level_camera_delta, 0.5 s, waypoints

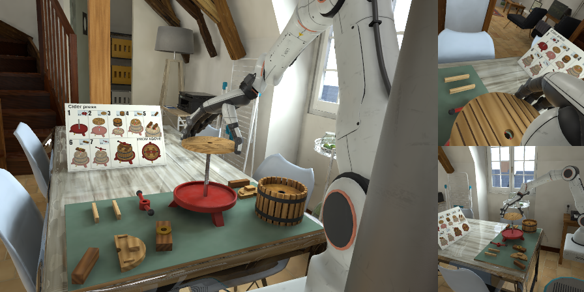R -6 229 890, -11 98 -16, -89 -3 45, 136, tips 21 -26 169, 30 161 169, 6 162 169, -18 159 167, -40 156 140. Base. Camera 463, 2 25 97, 100 -9 0

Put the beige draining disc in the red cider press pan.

R499507500501500500500t500510503i499487505m500499500l500500500 B500500500
